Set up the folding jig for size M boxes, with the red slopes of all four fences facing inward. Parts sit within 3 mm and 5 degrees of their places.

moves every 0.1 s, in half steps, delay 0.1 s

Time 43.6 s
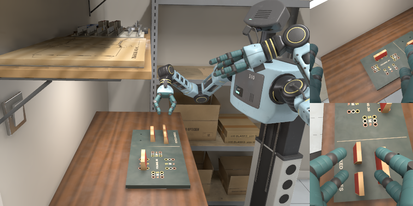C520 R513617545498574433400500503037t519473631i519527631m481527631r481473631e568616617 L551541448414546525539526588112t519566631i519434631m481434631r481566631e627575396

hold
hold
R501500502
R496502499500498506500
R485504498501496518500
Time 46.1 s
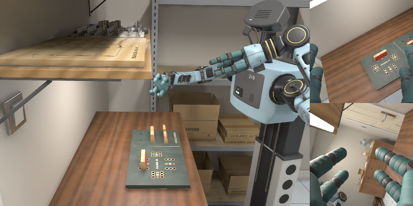C520 R507589533482505402447584514037t519473631i519527631m481527631r481473631e574591638 L551541448414545525539526588112t519566631i519434631m481434631r481566631e627575396

R541628567592434610500e496478507
R523614581583440588500e495482506
R510594583572448566500e495482506
R504570576559456549500e495482506
R502548560543468533500e495484504
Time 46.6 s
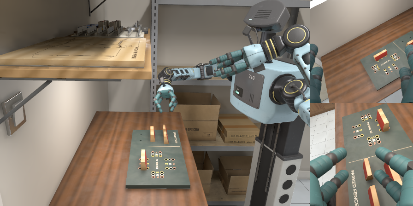C520 R514614547500556417402516510037t519473631i519527631m481527631r481473631e574589639 L551541449414545525539526588112t519566631i519434631m481434631r481566631e627575396

R501528539529480518500e494488502
R502512520
hold
hold
hold
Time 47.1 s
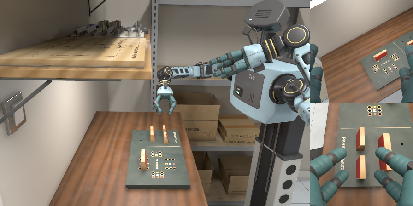C520 R514621556502572431400500497037t519473631i519527631m481527631r481473631e574587639 L551541449414545525539526588112t519566631i519434631m481434631r481566631e627575396

R502504499r500501500
R502512499t500504499i500493498m500493498r500508498
R503530497t500503500i500498500m500497500r500503500
R503550495501498502500t500506499i500490498m500491498r500509498
R502572491t500499501i500501501m500501501r500499501
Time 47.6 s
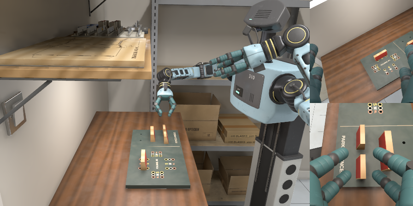C520 R514626555503572431400500496030t519477630i519522630m481523630r481478630e574588639 L551541449414545525539526588112t519566631i519434631m481434631r481566631e627575396

R502586491t500499501
R502584491m500503501
R502572493t500504500i500496500m500496500r500504500
R503548495t500505500i500495500r500505500
R503528497t500505500m500496500r500505500
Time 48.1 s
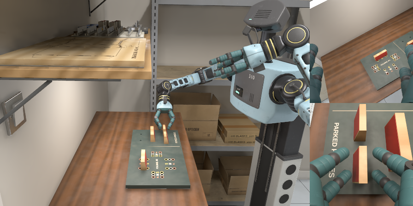C520 R514643553503572431400500496025t519479631i519520631m481521631r481480631e574595636 L551541449414546525539526588112t519566631i519434631m481434631r481566631e627575396

R502512499t500505500i500496500m500496500r500505500
Rt500505500i500495500m500496500r500505500
Rt500505500m500496500r500500499
Rt500505500i500498500m500496500r500500499
Rt500505500i500501500m500501500
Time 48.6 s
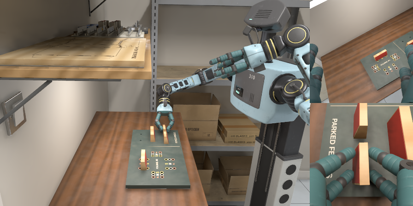C520 R514645553503573431400500496014t519486631i519516631m481516631r481481631e574596636 L551541448414545525539526588112t519566631i519434631m481434631r481566631e627575396

Rt500505500
Rt500501500i500499500m500499500
Rt500505497i500488496m500489497r500511497
Rt500511494i500478491m500479492r500520492
Rt500515492i500474487m500475488r500526488
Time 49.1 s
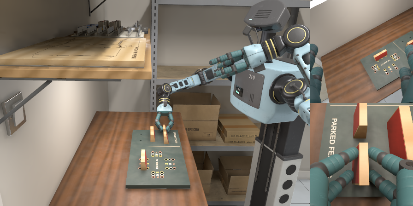C520 R514645553502573431400500496008t519490630i519514631m481514631r481482631e574596636 L551541449414545525539526588112t519566631i519434631m481434631r481566631e627575396

hold
R502498501i500477488
R502492501
R502482501
R502460501
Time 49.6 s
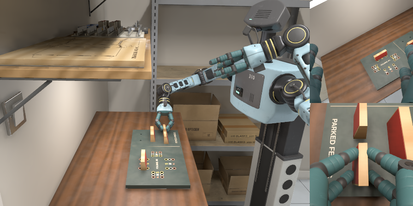C520 R514643553502573431400500496007t519490630i519513630m481514631r481483630e574595636 L551541449414545525539526588112t519566631i519434631m481434631r481566631e627575396

R502438499500502500500
R501422498500504500500
R502422491500508500500
R499438475502520499500
R498462459504536499500
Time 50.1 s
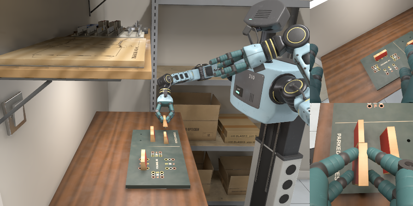C520 R514630552500573432400500500007t519490630i519513630m481514631r481483630e573589638 L551541449414545525539526588112t519566631i519434631m481434631r481566631e627575396

R496482445510550497500
R495492435513558494500e463528474
R493494429515562493500e451568448
R490496426517564493500
R489496424513566494500
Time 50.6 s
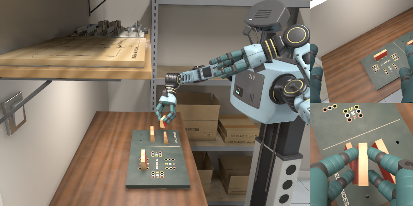C520 R512627539478580444408502539007t519490630i519513630m481514631r481483630e567592635 L551541449414546524539526588112t519566631i519434631m481434631r481566631e627575396

R489494424509566495500
R490494426501566498500
R492496427497566503500
R492498427490566509500
R494500426490564514500e467532397
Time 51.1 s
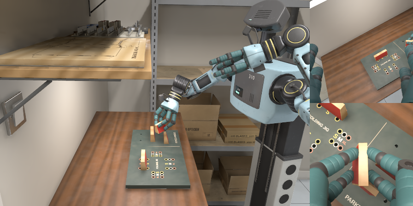C520 R508626521453582467443501582007t519490630i519513630m481514631r481483630e552612607 L551541448414546524539526588112t519566631i519434631m481434631r481566631e627575396

R494500426488564516500e448498403
R494502426491562517500e418452410
R493506435494558514500e416432409
R492512446497552511500e433436412
R495528464497536505500e463460434
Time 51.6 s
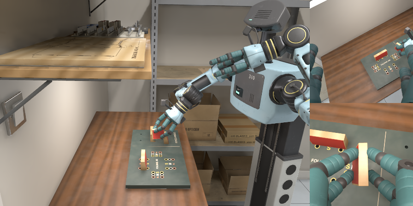C520 R505627506433574490487502599007t519490630i519513630m481514631r481483630e537604586 L551541448414546524539526588112t519566631i519434631m481434631r481566631e627575396

R500542479499520502500e483480463
R502554493498508501500e493490490
R502556501e496492499
R501544504e497492503
R501526502499500498500e494490502
